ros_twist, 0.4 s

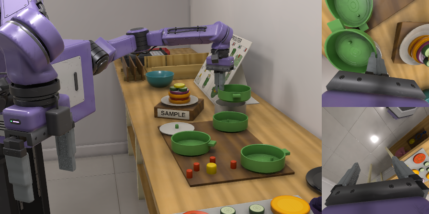R 468 -501 249, 0 0 -100, 0 100 0, 94. L 447 546 114, 0 0 -100, -99 12 0, 4. Base. Camera 867 -954 543, -39 87 -31, 92 40 -3

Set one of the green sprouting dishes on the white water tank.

right_twist: {linear: {x: 0.000, y: 0.000, z: 0.000}, angular: {x: 0.00, y: 0.00, z: 0.00}}
right_gripper: {position: 0.094}
left_twist: {linear: {x: -0.041, y: 0.053, z: -0.026}, angular: {x: -0.01, y: 0.00, z: 0.33}}
left_gripper: {position: 0.000}
cmd_vel: {linear: {x: 0.000, y: 0.000}, angular: {z: 0.000}}
